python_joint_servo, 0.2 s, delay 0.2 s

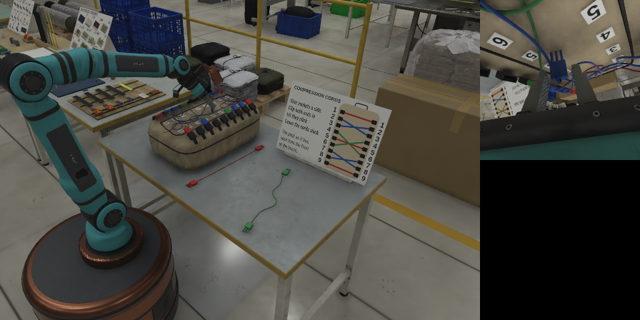R joints -23 -16 122 -23 42 40, 582 156 193, 60 -3 -80, 7 100 2, 34. Camera 107 -1217 884, 34 76 -56, 91 -41 0
arm.servo_j([-0.396, -0.280, 2.136, -0.400, 0.728, 0.701])
arm.gripper.move(0.034)

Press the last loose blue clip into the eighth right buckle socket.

arm.servo_j([-0.395, -0.278, 2.140, -0.402, 0.723, 0.702])
arm.gripper.move(0.000)
